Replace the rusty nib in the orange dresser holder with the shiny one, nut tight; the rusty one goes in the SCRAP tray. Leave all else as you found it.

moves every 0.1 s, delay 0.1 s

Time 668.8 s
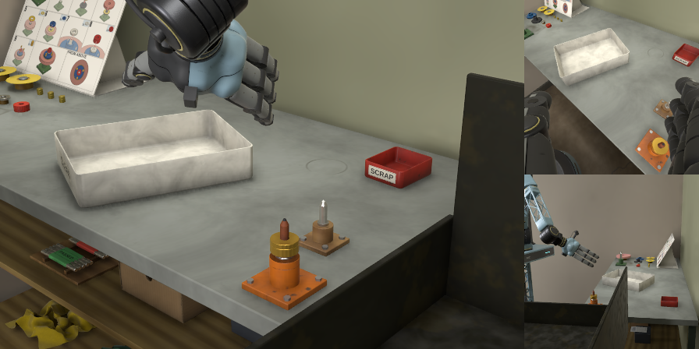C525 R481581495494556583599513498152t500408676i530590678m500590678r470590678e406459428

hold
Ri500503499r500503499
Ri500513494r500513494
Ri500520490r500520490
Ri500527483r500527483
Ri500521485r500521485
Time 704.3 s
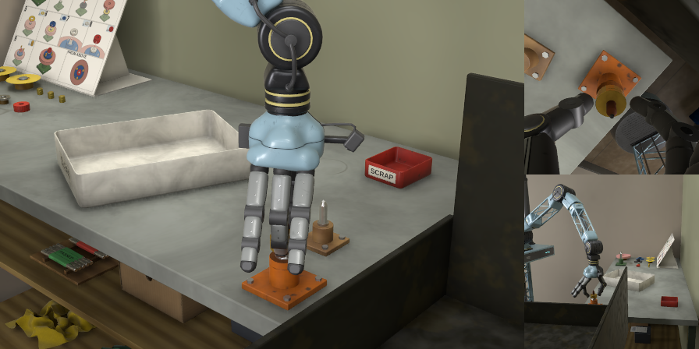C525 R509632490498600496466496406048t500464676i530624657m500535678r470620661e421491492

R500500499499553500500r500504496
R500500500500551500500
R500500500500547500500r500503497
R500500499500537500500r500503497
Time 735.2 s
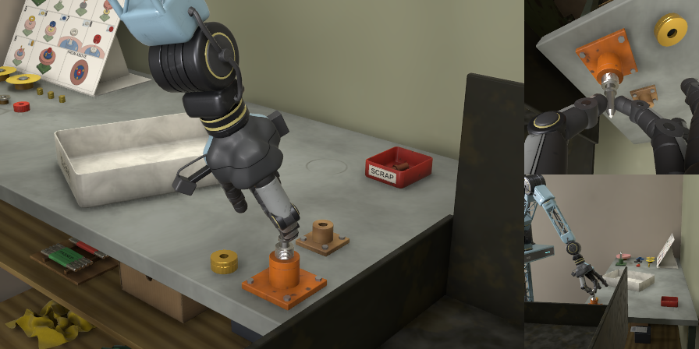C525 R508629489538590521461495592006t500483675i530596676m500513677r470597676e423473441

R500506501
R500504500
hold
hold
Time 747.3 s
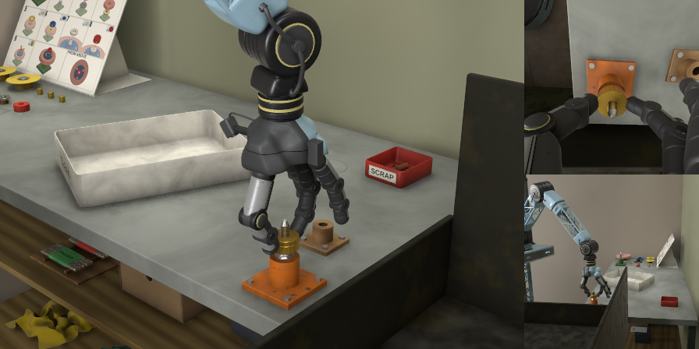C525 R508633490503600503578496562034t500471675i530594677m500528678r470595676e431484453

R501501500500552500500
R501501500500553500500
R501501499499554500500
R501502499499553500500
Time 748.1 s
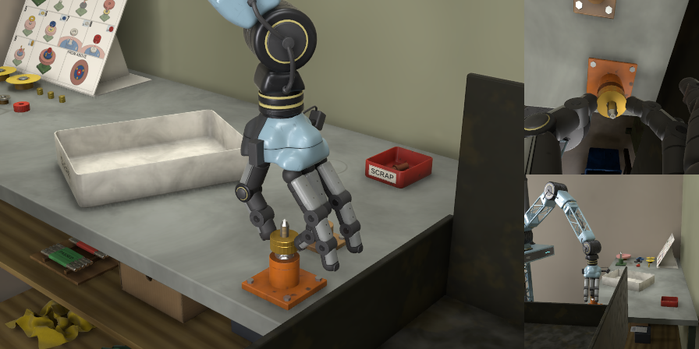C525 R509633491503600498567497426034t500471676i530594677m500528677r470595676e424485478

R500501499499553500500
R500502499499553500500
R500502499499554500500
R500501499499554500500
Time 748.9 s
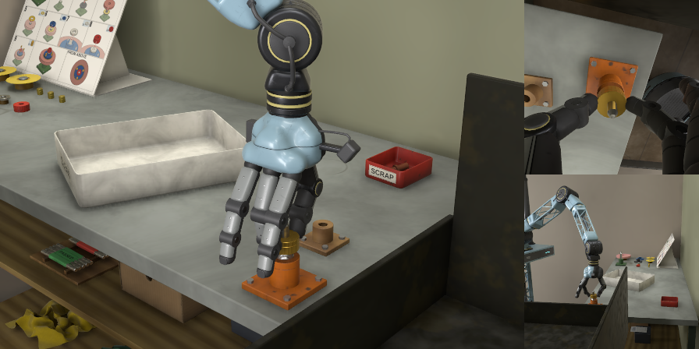C525 R509633491497600497430496428034t500471675i530594677m500528677r470595676e419494497

R500501499500545500500
R500501500500534500500
R500501500499517500500
R500500500500505500500
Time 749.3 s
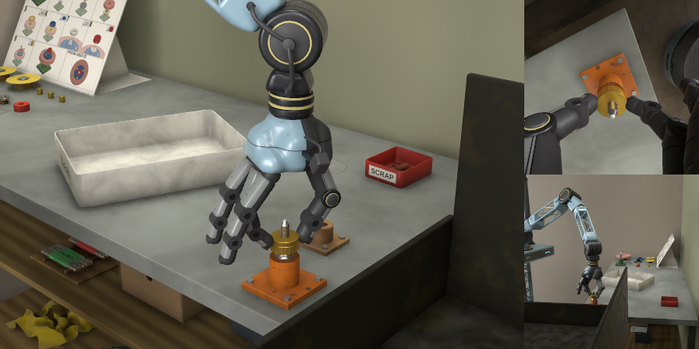C525 R509633490497600499405496469034t500471675i530594677m500528677r470595676e418497501

hold
hold
R500502500t500510497m500484495
R500503500499499500500t500501500m500498500
Rt500499500m500501500
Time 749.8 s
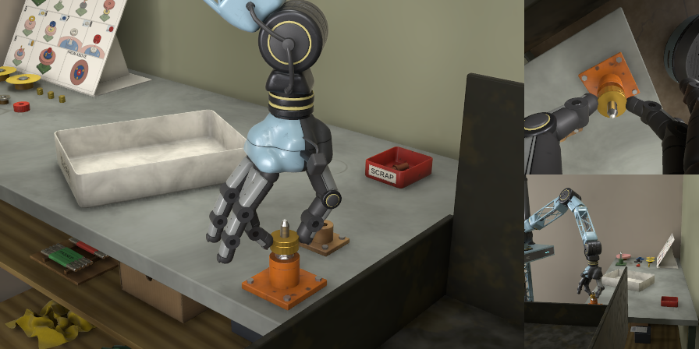C525 R509633490497600499405497469034t500471675i530594677m500528677r470595676e418497501

R499502500500498501500
R499502500500495501500t500499500
R500500500500490500500t500499500m500500499
R500500500500478500500t500496500m500504500
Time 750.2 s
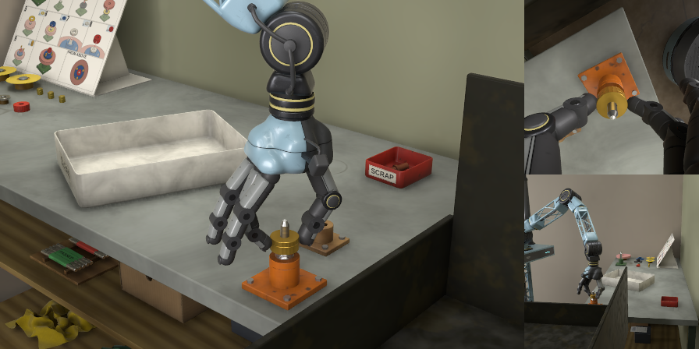C525 R509634490496600498407496464038t500469676i530594677m500530678r470595676e419497501

R500500500500466501500t500494500i500515492m500506500r500514493
R500500499499455501500t500494500i500519490r500517491
R500500500499449501500t500497500i500516490m500502500r500517490
R499499501499447501500i500513491r500516489
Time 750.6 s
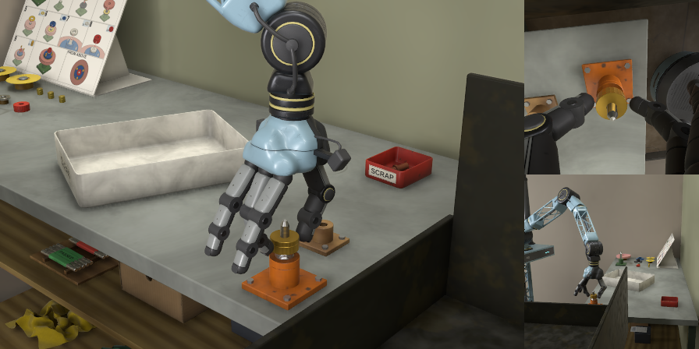C525 R509634490497600495436495423049t500463676i530610669m500535678r470608669e420494496

R499499500499446501500i500511491r500513490
R499500500499446501500i500510492r500509493
R499500500500447500500
R499500500500447500500i500505496r500502498
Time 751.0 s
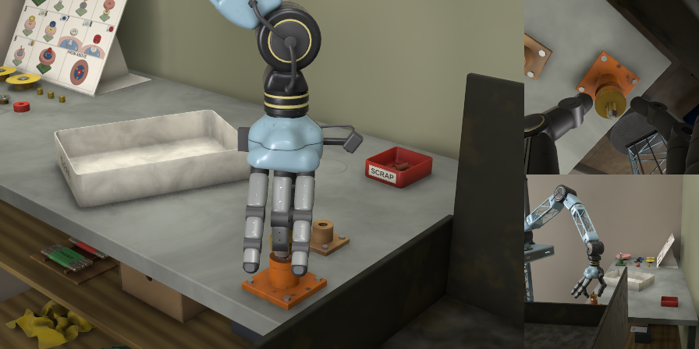C525 R509634491501600492507492401049t500463676i530621660m500535678r470624658e421489489

R499500499501447500500
R500499500501447500500r500501499
R500500499500448500500i500502498r500504497
R500499499500449500500
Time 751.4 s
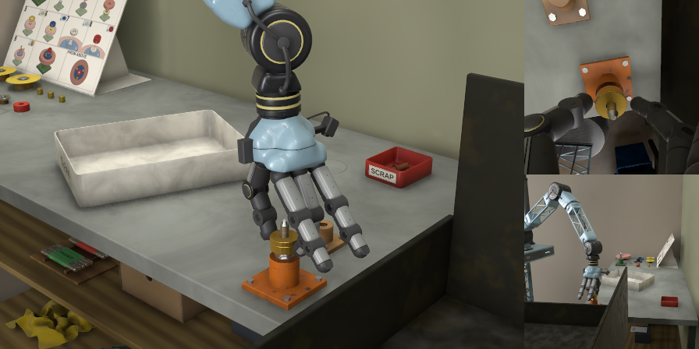C525 R509634490506600495573493432049t500463676i530623659m500535678r470622659e423484477

R499500500500449501500r500502498
R500500499501449501500
R500500499501449501500
R500499499501449500500
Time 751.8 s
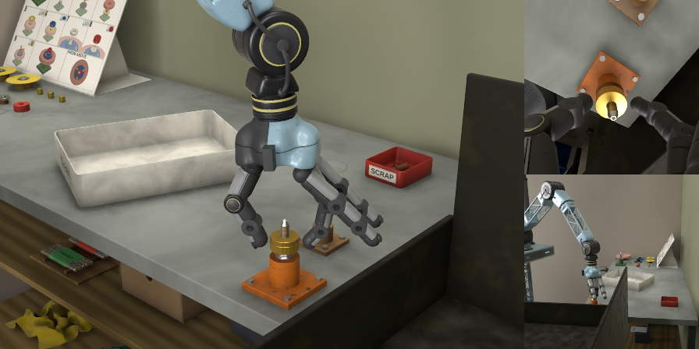C525 R509634490507600500600493499049t500463676i530623659m500535678r470625656e427483464

R500499499501449500500
R500499499501449500500
R501500499501450500500
R501500499501450500500
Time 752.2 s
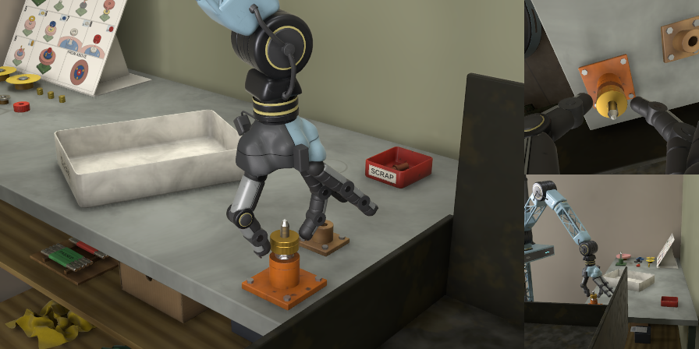C525 R509634490506600505575493565049t500463676i530623659m500535678r470625656e432484450

R501500499500449501500
R500500499500449501500
R500500500500449500500
R501500500501449500500
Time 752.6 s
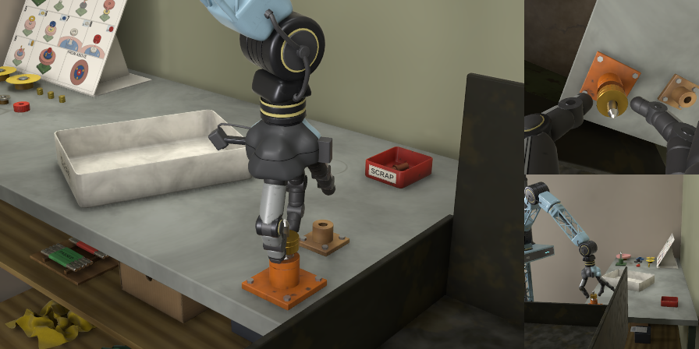C525 R509633490501600507514493599049t500463676i530623659m500535678r470625656e436488437

R501500500501449500500
R501501500501449500500e511519474
R501500500500449500500
R500500500500449500500
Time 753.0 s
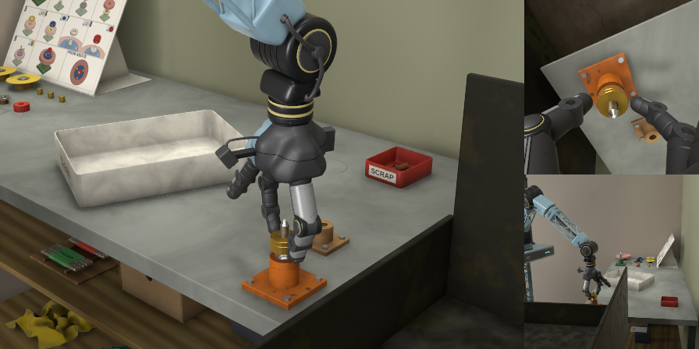C525 R509634490496600506444493583049t500463676i530623659m500535678r470625656e441496427

R500500501500449500500
R500501501500450500500
R500500501500450500500
R500500500500449500500e508519485
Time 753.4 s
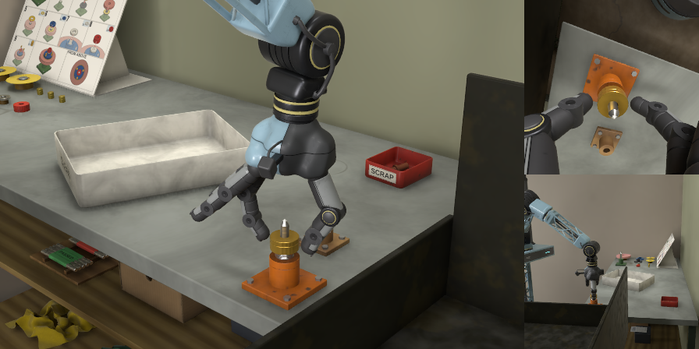C525 R509634490493600502404493525049t500463676i530623659m500535678r470625656e444502422

R500500500500450500500e509525478
R500500500500455500500
R500500501500463500500e505514489
R499500501500479500500
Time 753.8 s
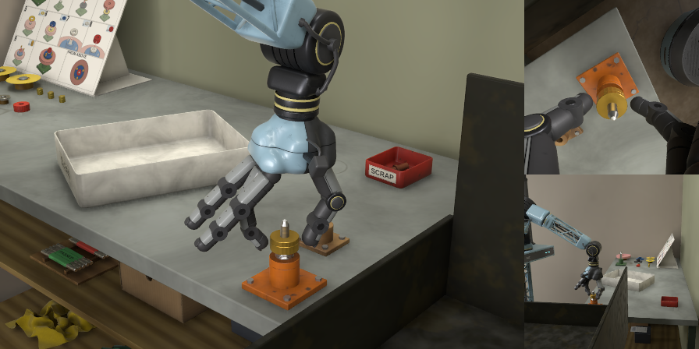C525 R509634489493600497409493460049t500463676i530623659m500535678r470625656e447510416

hold
R500500500
hold
hold
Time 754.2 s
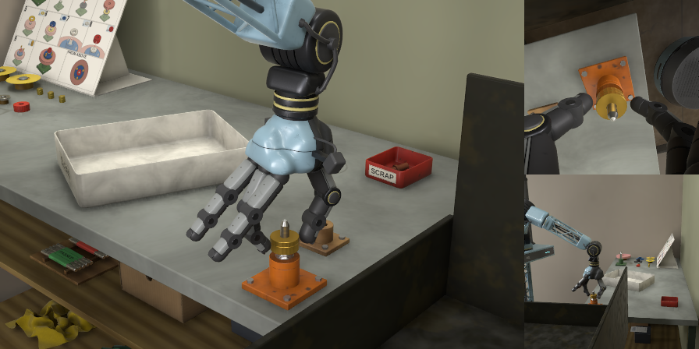C525 R509634490494600496414493449049t500463676i530623659m500535678r470625656e447511415

hold
Rt500502500i500502498m500499500
Rt500505500m500496500
R500500500500501500500
R500500500500502500500t500505500m500496500
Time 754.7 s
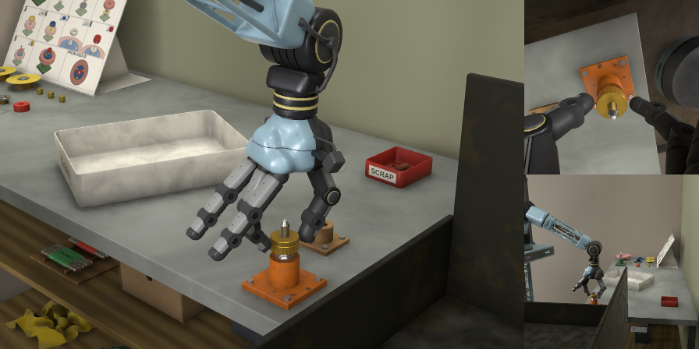C525 R509634490494600496414493450043t500466676i530622659m500533677r470625656e447511415

R500500500500504500500t500505500m500496501
R500500500500509500500t500505500m500496501
R500500500500522500500t500501500m500499500
R499500500500535500500t500506498i500501499m500490497r500496503
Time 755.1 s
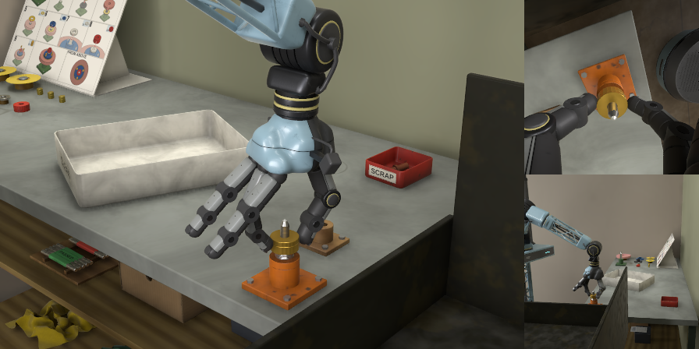C525 R509634490493600497407493463038t500469676i530622660m500531679r470625656e447509416

R499500500500544500500t500512496i500497502m500480493r500493506e492479517
R500500499500549500500t500517494i500494505m500474490r500493506
R500499500500551500500i500493506m500476491r500492506
R500499499500551500500t500518494i500494504m500475491r500492506
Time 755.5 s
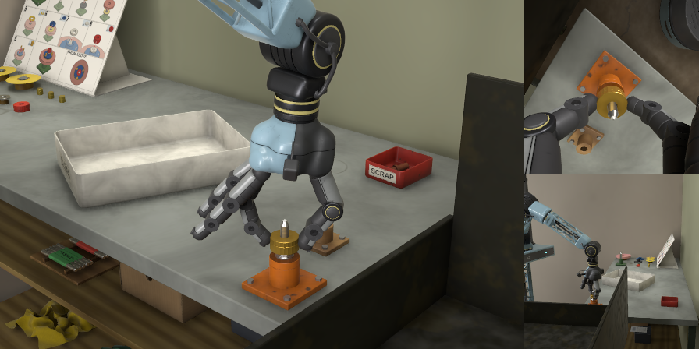C525 R509634490493600502404493529034t500471675i530614666m500528677r470617663e444502422

R500499499500551500500t500517495i500495503r500492506
R500499500500551500500i500495503r500492505
R500499500500551500500i500493504r500492505
R500499500500551501500i500492504r500492505
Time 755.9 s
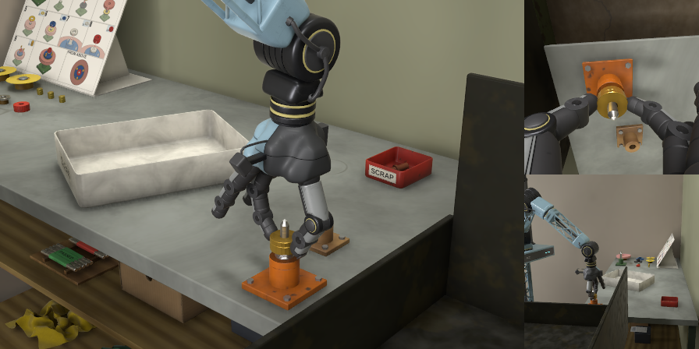C525 R509634490496600506447493585034t500471675i530607670m500529677r470607670e440494429

R500499500500551501500i500493504m500474491r500492505
R500500500500551500500i500494503r500493504
R500499500499551500500i500494503
R500499501499551500500
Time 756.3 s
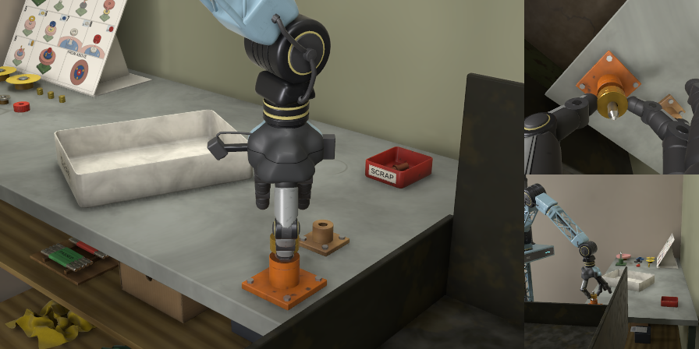C525 R509634490501600507517493598034t500471675i530598675m500528677r470599675e436488439

R500500501500551500500e490488528
R500499500500551499500i500498501r500498500
R500500500499551500500
R500500500499552500500r500498501
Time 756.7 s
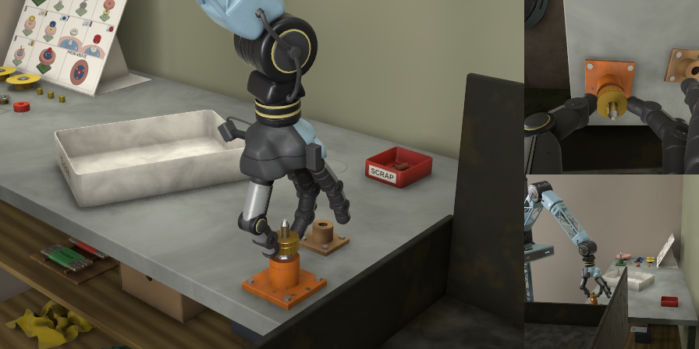C525 R508634490505600505578493563034t500471676i530596676m500528677r470596675e431484451

R500500500499552500500
R501500500499551500500
R501500500499551500500
R501500500499551499500
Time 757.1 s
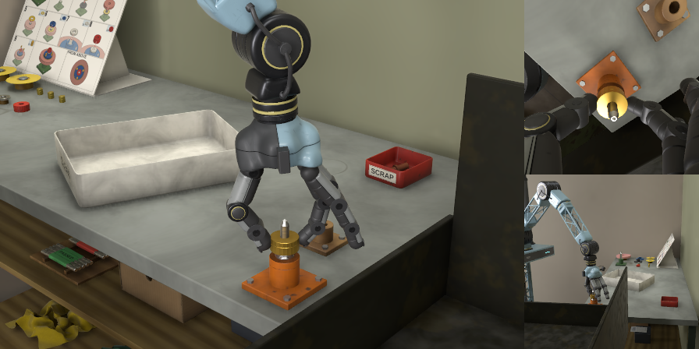C525 R509634490507600500600493495034t500471676i530595676m500528677r470596676e427483466

R500500499499551499500
R500500499499552500500e492506531
R501500499499553500500
R501500499499554500500
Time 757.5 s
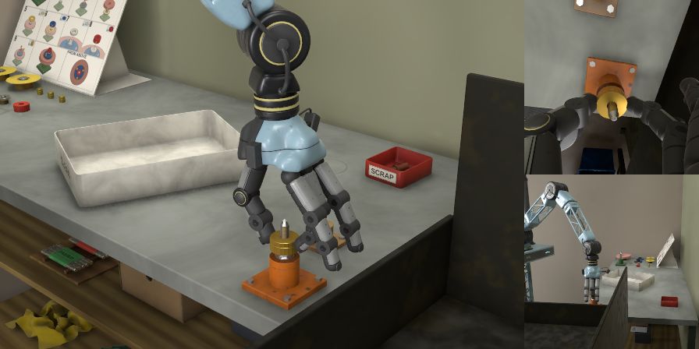C525 R509634491505600495570493429034t500470676i530595676m500528677r470595676e423485479

R500500499499554499500
R500500499499553500500
R500500499499553500500
R500500499499553500500
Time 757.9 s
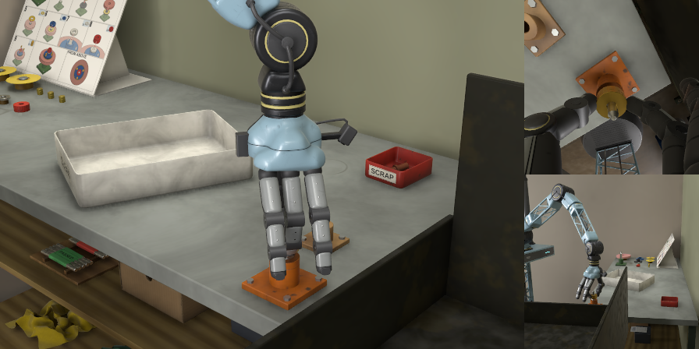C525 R509634491500600493502493400034t500470676i530595676m500527677r470595676e421490490

R500500499499554500500
R500500499499554500500
R500500499499554500500
R500500499499551500500
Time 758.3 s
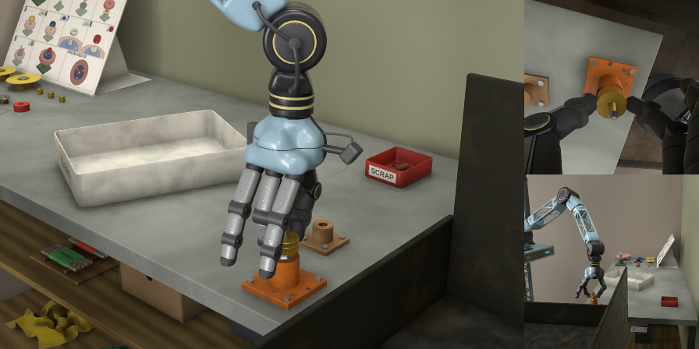C525 R509634491495600495432493427034t500470676i530595676m500528678r470595676e420496499

R500500499500546500500
R500500499500536500500
R500500499500520500500
hold
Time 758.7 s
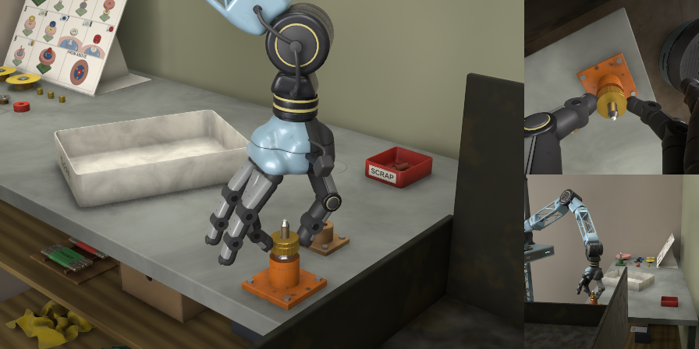C525 R509634491493600498405493469034t500470676i530595676m500528678r470595676e419499502

Rt500517495i500499500m500477492r500499500
Rt500511497i500498500m500485496
Rt500507498m500491498r500499500
Rt500503499i500501500m500496499
R499500500499499500500t500499500m500499500r500501500
Rm500500499
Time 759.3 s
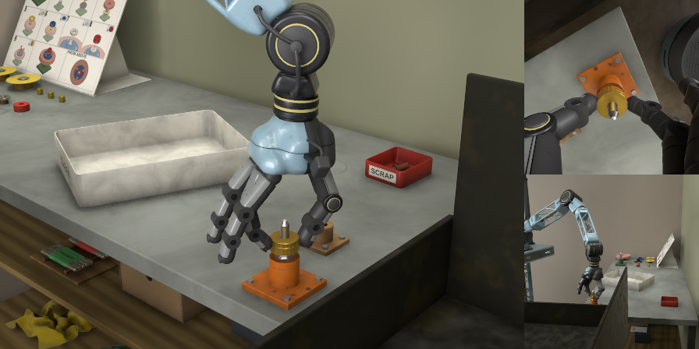C525 R509634491493600498405493469036t500470676i530594676m500529678r470594677e419499503

R500500500500498500500
R500500499500496500500t500499500m500501500
R500500499500493500500t500498500m500502500
R499500501500481501500t500494500i500507496m500505500r500507497
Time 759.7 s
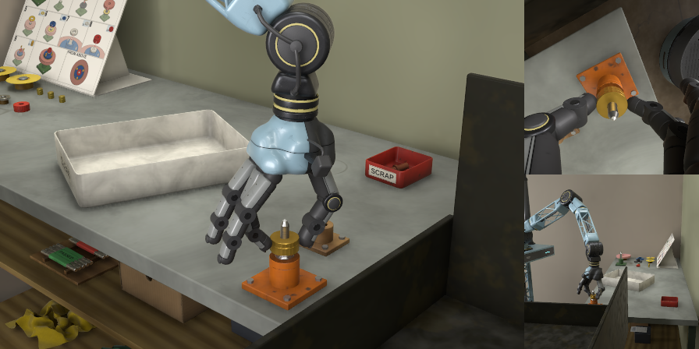C525 R509634490494600497407493465039t500468676i530595677m500530678r470595676e419499502

R500500501500468501500t500494500i500517491r500517491
R500500501500456501500t500496500i500522486m500503500r500517490
R499499500500450500500t500499500r500512492
R499499500500447500500i500513490
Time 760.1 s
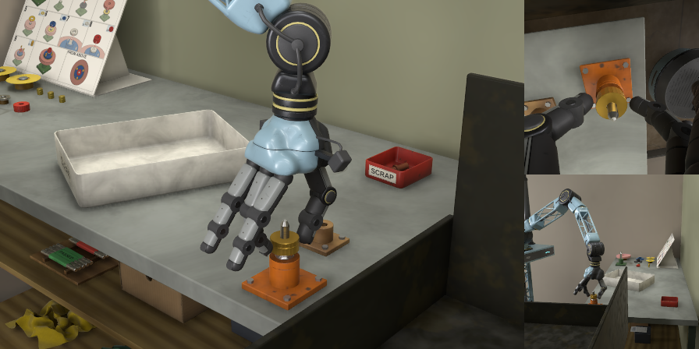C525 R509634491495600494434492426049t500463676i530613666m500535678r470612668e420496498

R499500500500446500500i500509493r500513489
R500500500500446501500r500512490
R499500500500447501500r500510491
R499499500500447500500i500501499r500505496
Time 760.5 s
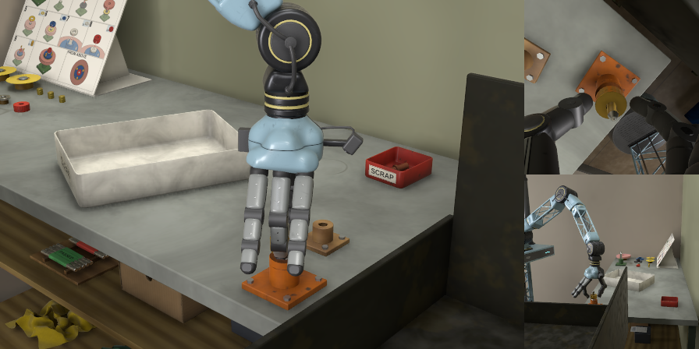C525 R509634490500600491504491400049t500463676i530624658m500535678r470620661e421490491

R499499499501447500500r500505496
R499499500501447500500r500504497
R500500499501448500500r500503497e507488465
R499500500500449500500
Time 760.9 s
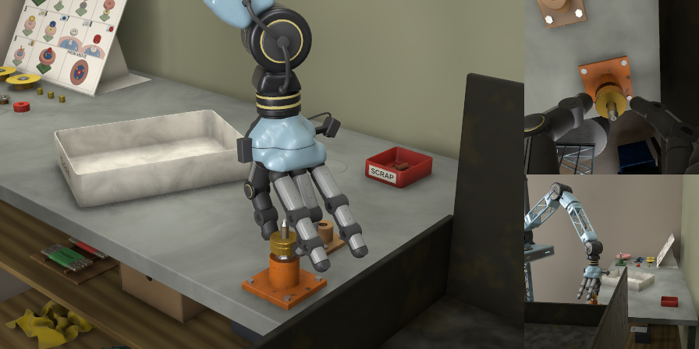C525 R509634490506600494571492430049t500463676i530624657m500535678r470624658e423485479

R499499499500449500500r500502498
R499500499501449500500r500504496
R500500499501449501500r500504496
R501500498501449501500
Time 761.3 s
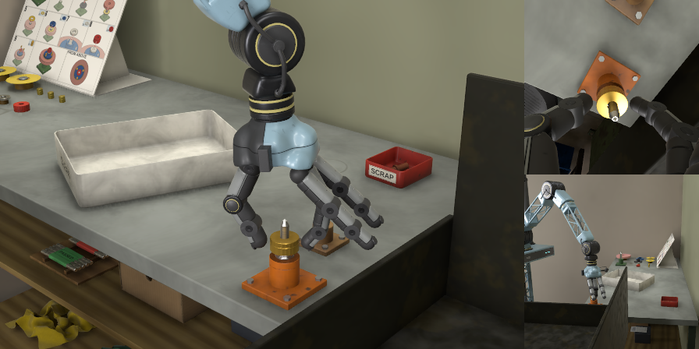C525 R509634490509600499599491495049t500463676i530624657m500535678r470622659e427482465

R500500499501449500500r500504496
R500500499501449500500r500503497
R500500499500449500500
R501500499500450501500
